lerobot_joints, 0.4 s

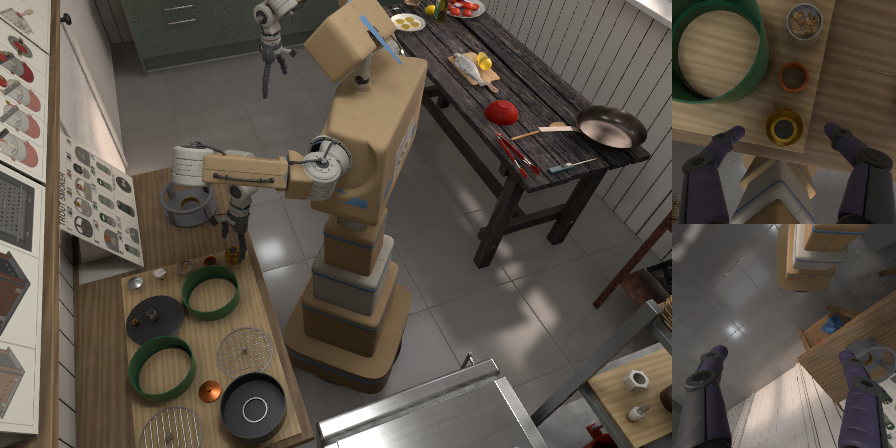R joints 140 16 -118 100 -70 45 79, 370 -174 1236, 0 0 -100, 0 100 0, 126, tips 0 -74 146, 0 74 147. L joints 105 28 -134 132 -69 -22 -26, 301 320 972, 17 24 -96, 81 -58 0, 93, tips 0 55 146, 0 -54 146. Torso joints 626. Base. Camera -300 1038 2148, 22 -60 -77, -93 -36 2
{"right_j1.pos": 140.1, "right_j2.pos": 16.0, "right_j3.pos": -118.3, "right_j4.pos": 99.6, "right_j5.pos": -70.0, "right_j6.pos": 44.6, "right_j7.pos": 79.5, "right_grip.pos": 100, "right_thumb_x.pos": 0.0, "right_thumb_y.pos": -74.4, "right_thumb_z.pos": 146.1, "right_index_x.pos": 0.0, "right_index_y.pos": 73.6, "right_index_z.pos": 146.7, "left_j1.pos": 104.7, "left_j2.pos": 28.5, "left_j3.pos": -134.4, "left_j4.pos": 132.4, "left_j5.pos": -68.7, "left_j6.pos": -22.4, "left_j7.pos": -26.5, "left_grip.pos": 74, "left_thumb_x.pos": 0.0, "left_thumb_y.pos": 55.1, "left_thumb_z.pos": 146.0, "left_index_x.pos": 0.0, "left_index_y.pos": -54.2, "left_index_z.pos": 146.5, "t1.pos": 626.3, "forward.pos": 0.0, "left.pos": 0.0, "turn_left.pos": 0.0}

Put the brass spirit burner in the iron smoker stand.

{"right_j1.pos": 140.0, "right_j2.pos": 16.0, "right_j3.pos": -118.3, "right_j4.pos": 99.7, "right_j5.pos": -70.0, "right_j6.pos": 44.5, "right_j7.pos": 79.6, "right_grip.pos": 100, "right_thumb_x.pos": 0.0, "right_thumb_y.pos": -74.4, "right_thumb_z.pos": 146.1, "right_index_x.pos": 0.0, "right_index_y.pos": 73.6, "right_index_z.pos": 146.8, "left_j1.pos": 98.2, "left_j2.pos": 29.0, "left_j3.pos": -133.1, "left_j4.pos": 128.5, "left_j5.pos": -69.3, "left_j6.pos": -26.6, "left_j7.pos": -28.7, "left_grip.pos": 51, "left_thumb_x.pos": 0.0, "left_thumb_y.pos": 40.2, "left_thumb_z.pos": 146.0, "left_index_x.pos": 0.0, "left_index_y.pos": -40.2, "left_index_z.pos": 146.5, "t1.pos": 627.0, "forward.pos": 0.0, "left.pos": 0.0, "turn_left.pos": 0.0}
